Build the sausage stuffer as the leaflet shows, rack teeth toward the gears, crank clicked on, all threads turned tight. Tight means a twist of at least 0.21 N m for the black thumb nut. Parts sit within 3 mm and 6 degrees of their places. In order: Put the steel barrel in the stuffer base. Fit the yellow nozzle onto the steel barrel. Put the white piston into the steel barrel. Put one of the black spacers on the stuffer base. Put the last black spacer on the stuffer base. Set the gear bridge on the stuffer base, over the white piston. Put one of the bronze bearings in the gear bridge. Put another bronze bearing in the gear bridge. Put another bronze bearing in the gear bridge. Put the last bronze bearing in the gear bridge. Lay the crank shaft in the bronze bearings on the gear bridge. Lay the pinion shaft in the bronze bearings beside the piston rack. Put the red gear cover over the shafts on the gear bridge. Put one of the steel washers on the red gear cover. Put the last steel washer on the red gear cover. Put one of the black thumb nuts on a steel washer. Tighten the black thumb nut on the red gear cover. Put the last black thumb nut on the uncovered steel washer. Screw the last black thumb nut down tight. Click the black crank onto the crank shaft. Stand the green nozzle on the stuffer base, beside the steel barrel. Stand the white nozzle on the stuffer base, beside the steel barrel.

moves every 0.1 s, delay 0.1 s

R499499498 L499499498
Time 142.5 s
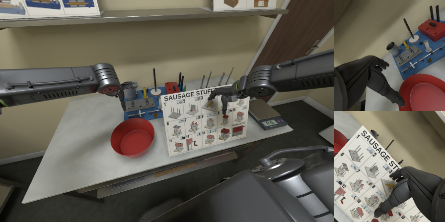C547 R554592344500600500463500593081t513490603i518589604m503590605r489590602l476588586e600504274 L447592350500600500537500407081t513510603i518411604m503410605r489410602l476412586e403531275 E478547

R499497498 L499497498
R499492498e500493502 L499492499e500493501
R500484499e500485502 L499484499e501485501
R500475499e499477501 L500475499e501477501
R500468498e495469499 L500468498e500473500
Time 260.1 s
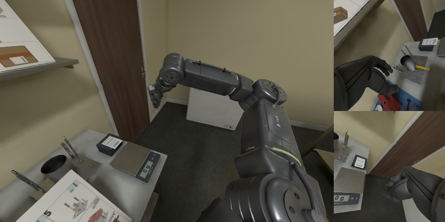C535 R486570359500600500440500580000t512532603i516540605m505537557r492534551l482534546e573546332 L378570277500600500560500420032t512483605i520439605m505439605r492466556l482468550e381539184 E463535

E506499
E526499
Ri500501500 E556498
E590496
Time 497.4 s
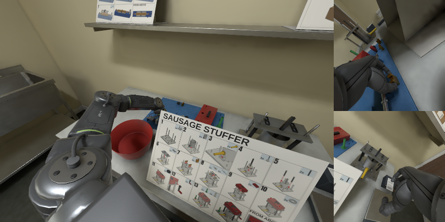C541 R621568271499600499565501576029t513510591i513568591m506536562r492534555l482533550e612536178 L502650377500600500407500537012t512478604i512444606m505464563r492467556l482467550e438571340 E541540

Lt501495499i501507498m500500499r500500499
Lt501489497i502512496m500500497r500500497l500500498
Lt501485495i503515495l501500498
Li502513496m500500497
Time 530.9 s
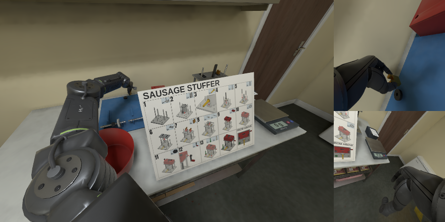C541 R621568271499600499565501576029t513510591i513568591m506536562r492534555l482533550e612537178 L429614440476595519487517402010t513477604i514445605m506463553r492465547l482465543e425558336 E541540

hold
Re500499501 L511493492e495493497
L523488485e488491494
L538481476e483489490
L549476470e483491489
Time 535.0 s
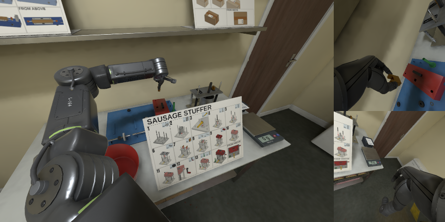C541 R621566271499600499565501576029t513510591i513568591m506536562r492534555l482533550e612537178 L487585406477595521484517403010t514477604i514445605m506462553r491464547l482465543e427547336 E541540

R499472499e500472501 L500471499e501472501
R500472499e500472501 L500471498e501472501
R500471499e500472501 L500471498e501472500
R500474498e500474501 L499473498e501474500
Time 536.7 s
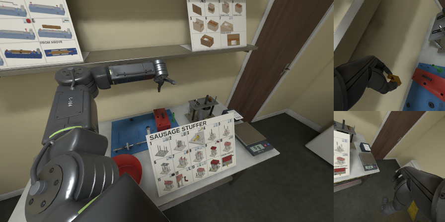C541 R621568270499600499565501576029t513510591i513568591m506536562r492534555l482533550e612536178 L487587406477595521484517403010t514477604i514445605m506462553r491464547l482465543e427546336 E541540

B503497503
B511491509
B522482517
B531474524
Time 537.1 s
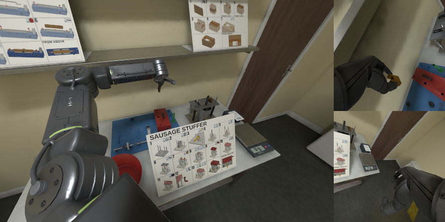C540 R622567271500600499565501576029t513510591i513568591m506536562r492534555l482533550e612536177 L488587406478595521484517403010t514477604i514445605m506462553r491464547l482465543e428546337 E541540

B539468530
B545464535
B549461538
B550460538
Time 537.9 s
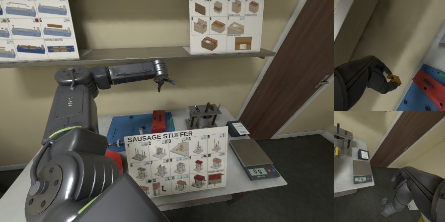C541 R621568270499600499565501576029t513510591i513568591m506536562r492534555l482533550e607536176 L487587405477595521484517403010t514477604i514445605m506462553r491464547l482465543e424546336 E540540

B520484516
B510492508
Lt502485495 B505494505
B509488509
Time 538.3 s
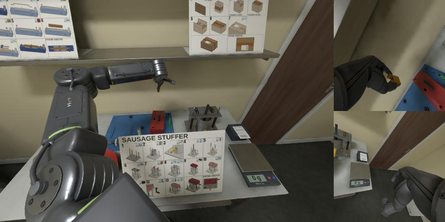C541 R620568270499600499565501576029t513510591i513568591m506536562r492534555l482533550e610536177 L486587405477595521484517403010t512477604i514446605m506462553r491464547l482465543e424546335 E540540

B518478517
B526469525
B532461531
B537455535
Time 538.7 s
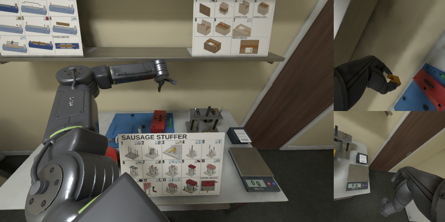C541 R622567270500600499565501576029t513510591i513568591m506536562r492534555l482533550e611536177 L489587406478595521484517403010t513477604i514446605m506462553r491464547l482465543e428546337 E541540

B541452538
B541452539
B540453538
B536456535
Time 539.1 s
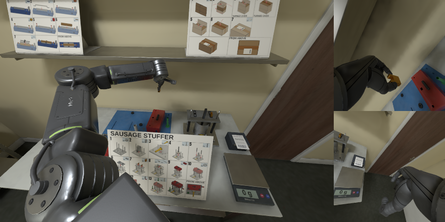C541 R621568271499600499565501576029t513510591i513568591m506536562r492534555l482533550e607536177 L487587406477595521484517403010t513477604i514446605m506462553r491464547l482465543e424546337 E540540

B532462530
B525470524
B518479517
Lt502485496 B509489509
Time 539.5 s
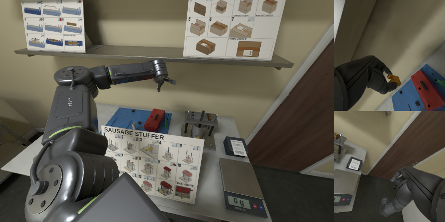C541 R620568270499600499565501576029t513510591i513568591m506536562r492534555l482533550e608536177 L487586405477595521484517403010t513477604i514446605m506462553r491464547l482465543e424546336 E540540

hold
hold
hold
hold
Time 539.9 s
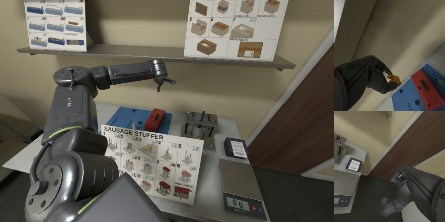C541 R621567270500600499565501576029t513510591i513568591m506536562r492534555l482533550e612536177 L487586405478595521484517403010t514477604i514446605m506462553r491464547l482465543e427546336 E541540

hold
hold
hold
hold
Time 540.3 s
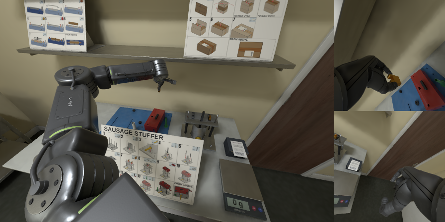C541 R621568271499600499565501576029t513510591i513568591m506536562r492534555l482533550e611536178 L487587406477595520484517403010t514477604i514446605m506462553r491464547l482465543e426546336 E540540

hold
hold
hold
hold
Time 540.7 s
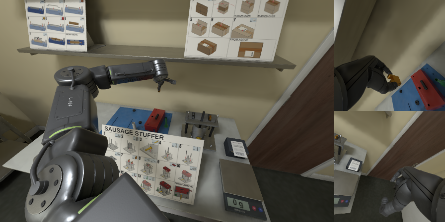C541 R621568270499600499565501576029t513510591i513568591m506536562r492534555l482533550e612536178 L487587406477595521484517403010t514477604i514446605m506462553r491464547l482465543e427546336 E541540

hold
L512499498
L526499497500501500500
L544499496
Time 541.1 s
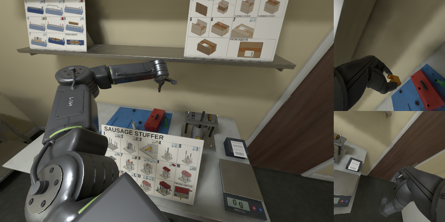C541 R621568270499600499565501576029t513510591i513568591m506536562r492534555l482533550e612536178 L489587406477595520484517403010t514477604i514446605m506462553r491464547l482465543e427546336 E541540

L557499495501502500500
L565499494501502500500
L568499494501502500500e559489512
L568499494500502499500e564482507
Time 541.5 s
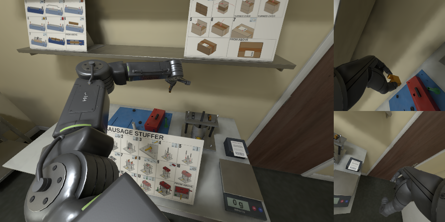C541 R621568271499600499565501576029t513510591i513568591m506536562r492534555l482533550e612536178 L507587405477595521482517403010t514477604i514446605m506462553r491464547l482465543e440543341 E541540

L568499494500503499500e567485504
L567500494e565491500
L566505494501502500500t503484496i501514496e565502498
L561518494501502499500e562511497
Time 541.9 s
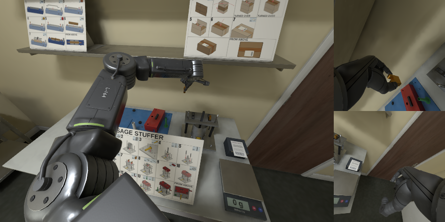C541 R621568270499600499565501576029t513510591i513568591m506536562r492534555l482533550e611536178 L529587403478595521480517403010t514477604i514446605m506462553r491464547l482465543e460538343 E541540

L553532495501502499500e555520496
L537547497t500485495i502515495e543528497
L522557498e532532498
L509564499e519537499
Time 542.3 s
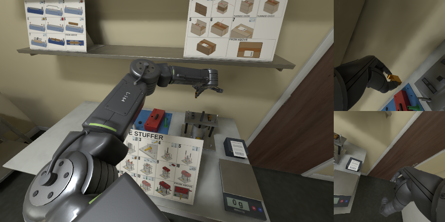C541 R621568270499600499565501576029t513510591i513568591m506536562r492534555l482533550e611536178 L545598402478595522479517404010t516476604i512445605m506462553r491464547l482465543e478543342 E541540

L502567499
L499569499
L498568499t499485495
L498560499
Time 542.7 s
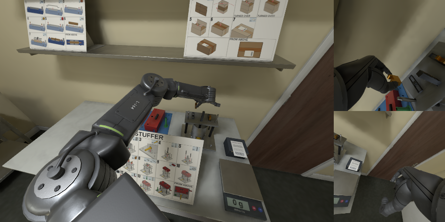C541 R621568270499600499565501576029t513510591i513568591m506536562r492534555l482533550e611536177 L547619402479595522479518404010t516476604i512445605m506462553r491464547l482465543e484554341 E541540

L498549499501501500500
L497532499
hold
Lt499485496
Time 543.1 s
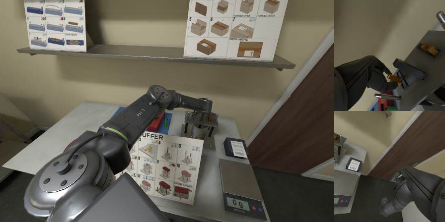C541 R621568270499600499565501576029t513510591i513568591m506536562r492534555l482533550e611536177 L547635402478595523478518404010t515477604i513445605m506462553r491464547l482465543e487565339 E541540

hold
hold
hold
hold
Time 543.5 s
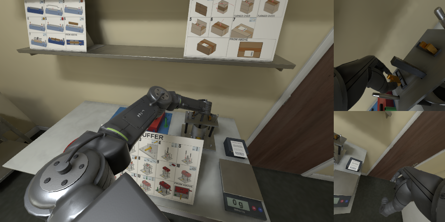C541 R621568270499600499565501576029t513510591i513568591m506536562r492534555l482533550e611536178 L547635402479595523478518404010t514477604i513445605m506462553r491464547l482465543e488566339 E541540

L497499500
hold
L497499500
hold
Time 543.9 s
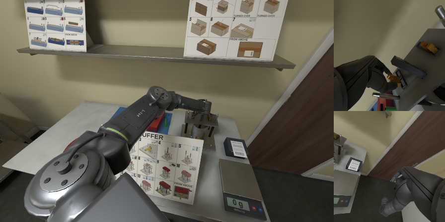C541 R621568270499600499565501576029t513510591i513568591m506536562r492534555l482533550e611536178 L547635402479595523478518404010t513477604i513445605m506462553r491464547l482465543e487566340 E541540

hold
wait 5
L498500499499500499500
L497501500496501495500e497498502
L496502501492502491500
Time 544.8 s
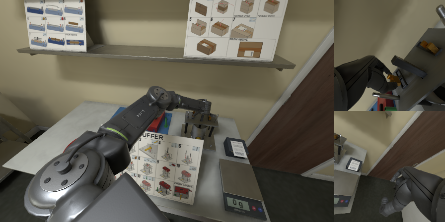C541 R621568270499600499565501576029t513510591i513568591m506536562r492534555l482533550e611536178 L546636402479595522478518404010t513477604i513445605m506462553r491464547l482465543e487566340 E541540

L496503502489503487500
L495503502488504485500
L496504502491503488500
L497503501
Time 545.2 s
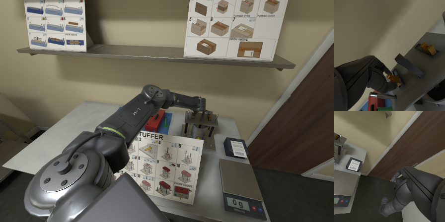C541 R621568270499600499565501576029t513510591i513568591m506536562r492534555l482533550e611536178 L546637403493599512477510403010t513477604i513445605m506462553r491464547l482465543e482565341 E541540

L498504500t499485495
L499503499
L498502500
L498501501
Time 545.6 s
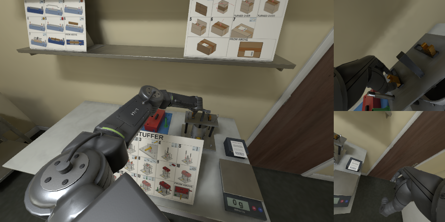C541 R621568270499600499565501576029t513510591i513568591m506536562r492534555l482533550e611536178 L546639403497600509476508403010t512477604i513445605m506462553r491464547l482465543e480567342 E541540

L497500502501500501500
L497501503502500502500
L500502501504499507500t503485496
L502503499507499511500
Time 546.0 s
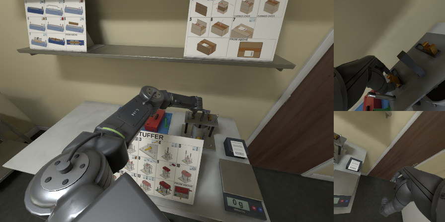C541 R621568270499600499565501576029t513510591i513568591m506536562r492534555l482533550e611536178 L546639404495599510476509403010t511477604i513446605m506462553r491464547l482465543e481567342 E541540

L504504497509499513500
L504504495510499513500
L503505494508499511500
L502506494506500508500
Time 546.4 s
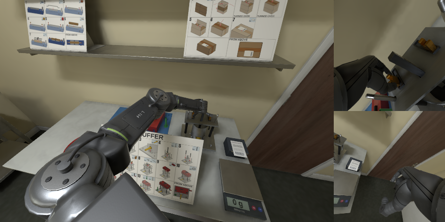C540 R621568271499600499565501576029t513510591i513568591m506536562r492534555l482533550e611536178 L546639404482597519475514404010t512477604i513446605m506462553r491464547l482465543e486568340 E541540

hold
L498499501499500498500
hold
L496498502
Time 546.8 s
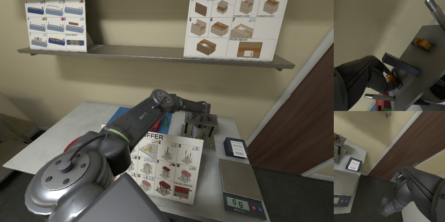C540 R621568271499600499565501576029t513510591i513568591m506536562r492534555l482533550e611536178 L547639403479595522475516405010t512476604i513445605m506462553r491464547l482465543e489569339 E541540

hold
L498500500500500500500
hold
L499499499
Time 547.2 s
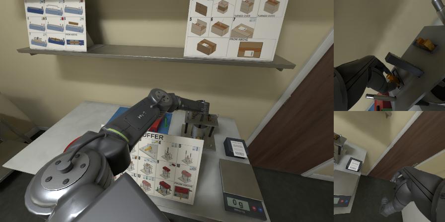C541 R621568270499600499565501576029t513510591i513568591m506536562r492534555l482533550e611536178 L547639403480596521475516404010t512477604i513445605m506462553r491464547l482465543e488568339 E541540

L498497499
L499494499500500501500
L499491498501500502500
L500490496502500504500
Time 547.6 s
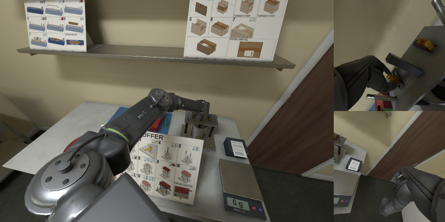C541 R621568270499600499565501576029t513510591i513568591m506536562r492534555l482533550e611536178 L547639403479596521475516404010t512477604i513445605m506462553r491464547l482465543e488568339 E541540

L500492496
hold
L499497499
hold
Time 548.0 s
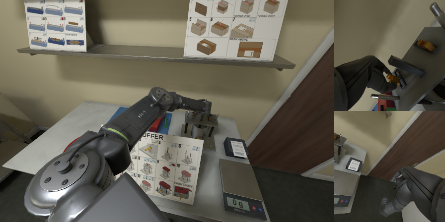C541 R621568270499600499565501576029t513510591i513568591m506536562r492534555l482533550e611536178 L547636402476594523475516405010t512477604i513445605m506462553r491464547l482465543e488567339 E541540

hold
hold
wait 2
Lt503485496
hold
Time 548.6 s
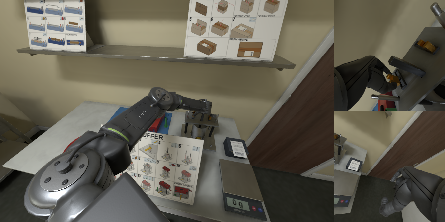C541 R621568270499600499565501576029t513510591i513568591m506536562r492534555l482533550e611536178 L547636403476594523474516405010t513477604i513445605m506462553r491464547l482465543e489567339 E541540

hold
L498500499498500496500
L496501500494499489500
L494502501490498483500
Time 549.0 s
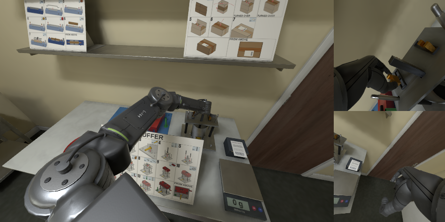C541 R621568270499600499565501576029t513510591i513568591m506536562r492534555l482533550e611536178 L547636403478595522475516405010t514477604i513445605m506462553r491464547l482465543e488567339 E541540

L492502502488497480500t500485495
L492503502490498483500
L495503500494499489500
L497503500
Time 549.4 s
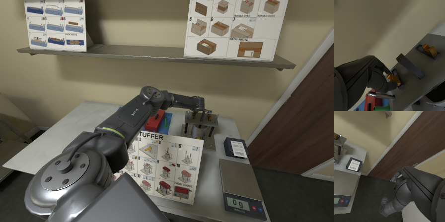C541 R621568270499600499565501576029t513510591i513568591m506536562r492534555l482533550e611536177 L546638403496599510480509403010t514476604i513445605m506462553r491464547l482465543e481567341 E541540

L499504498
L499503500
L498501501
L497501502
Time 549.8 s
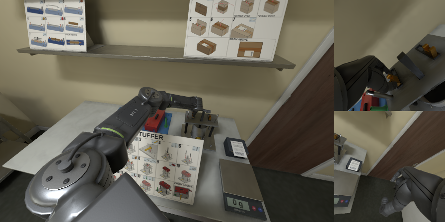C541 R621568270499600499565501576029t513510591i513568591m506536562r492534555l482533550e611536178 L546639403499600509480508402010t514476604i512445605m506462553r491464547l482465543e479568342 E541540

L497501503501499501500
L499502502504499505500
L502501499507499510500e521500494
L504502497509499513500
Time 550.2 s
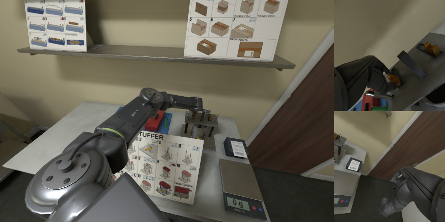C541 R621568270499600499565501576029t513510591i513568591m506536562r492534555l482533550e612536178 L546640404496599510480509402010t514477604i513446605m506463553r491464547l482465543e480569342 E541540

L504503497510499514500
L504504496509499511500
L503506495507500508500
L498500500499500498500
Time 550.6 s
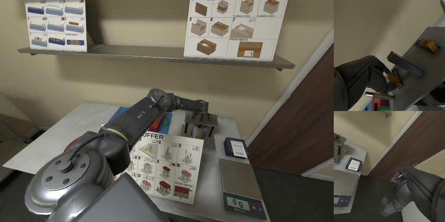C540 R621568271499600499565501576029t513510591i513568591m506536562r492534555l482533550e611536178 L547639404483597520480516403010t512476604i513445605m506463553r491464547l482465543e487569340 E541540

L497499502
hold
hold
hold
